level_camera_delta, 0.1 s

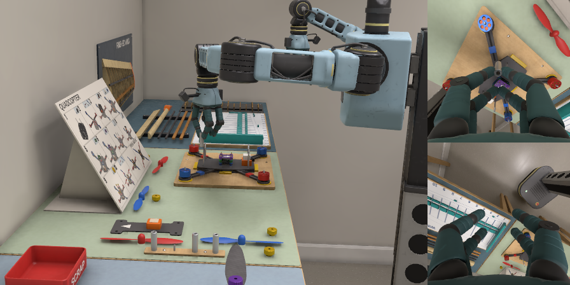R 299 255 1960, 0 100 0, 45 0 -89, 42, tips 19 -29 131, 19 29 131, -19 29 131, -19 -29 131. L -11 380 1547, 1 100 -2, -56 2 83, 6, tips 19 10 131, 19 -12 131, -19 -7 129, -19 6 129. Base. Camera 509, 1 26 97, 100 -2 0

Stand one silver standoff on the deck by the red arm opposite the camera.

R500500500500500500500t500499501i500500500m500500500r500500500 L509500573501511501494t500492497i500513495m500505498r500495497 B500500500
